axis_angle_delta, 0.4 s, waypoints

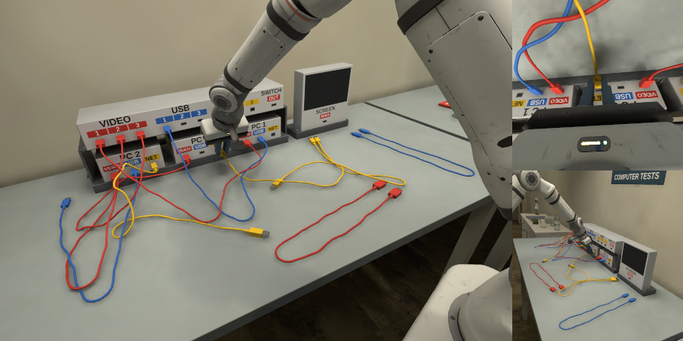R 732 2 54, 50 -15 -86, 28 96 0, 13. Camera 141 381 412, 65 -55 -53, -67 -74 -5

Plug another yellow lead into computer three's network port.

position: 1.7 -0.5 -0.2; rotation: -0.17 -0.98 -0.05 2.1; gripper: 0.7
